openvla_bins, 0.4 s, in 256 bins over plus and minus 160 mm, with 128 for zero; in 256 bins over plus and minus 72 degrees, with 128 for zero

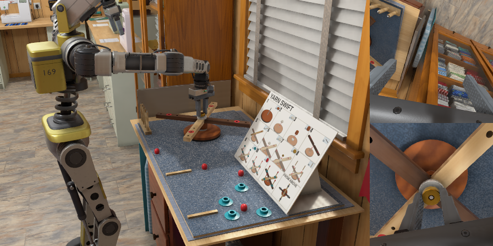R 77 -48 1824, 3 92 39, -80 25 -55, 27. L -326 -452 1981, 26 84 47, -43 -34 84, 110. Base. Camera 778, -2 -92 -39

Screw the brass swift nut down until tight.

128 128 128 128 147 136 0 128 128 128 128 128 128 255 128 128 128
